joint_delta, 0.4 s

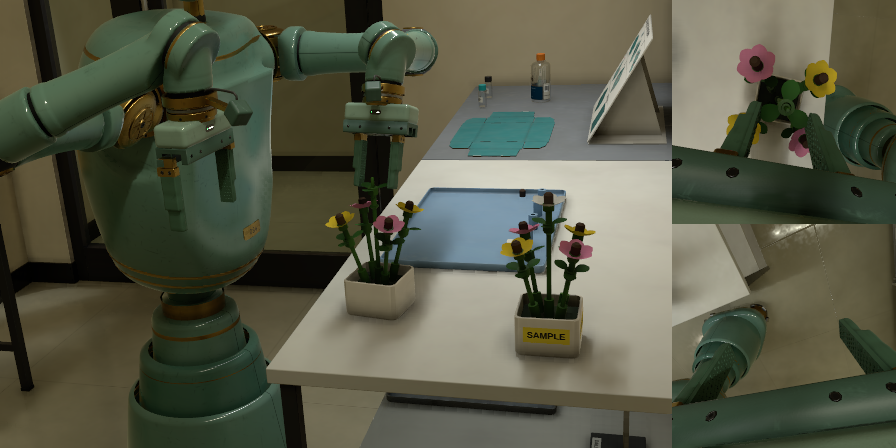R joints 162 87 -128 116 158 -142 85, 361 -441 1083, 0 0 -100, 0 -100 0, 110. L joints 99 9 -80 92 122 -96 21, 453 -90 1018, -1 -34 -94, -100 2 1, 48. Torso joints 284. Base. Camera 1047 -1427 1457, -42 84 -33, 90 42 -8

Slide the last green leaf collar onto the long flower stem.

L478502492505472514493490 B500500500
